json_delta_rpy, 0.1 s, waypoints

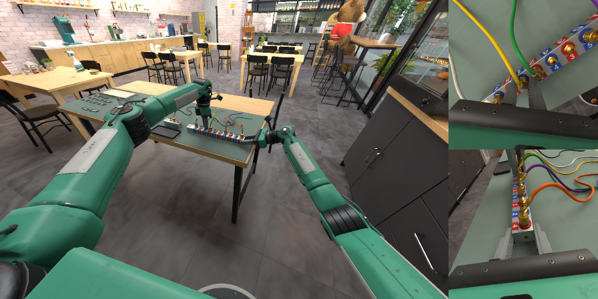R 767 90 20, 12 92 -38, 99 -13 0, 35. L 802 309 49, -1 0 -100, -83 -56 1, 18. Camera 139 23 478, 74 20 -64, 26 -97 0

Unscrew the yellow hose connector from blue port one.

{"right": {"position": {"x": 0.1, "y": 0.1, "z": -0.3}, "rotation": {"roll": 0.0, "pitch": 0.0, "yaw": 0.1}, "grip": 0.22}, "left": {"position": {"x": -0.1, "y": 0.4, "z": 0.1}, "rotation": {"roll": 0.0, "pitch": 0.0, "yaw": 0.3}}}
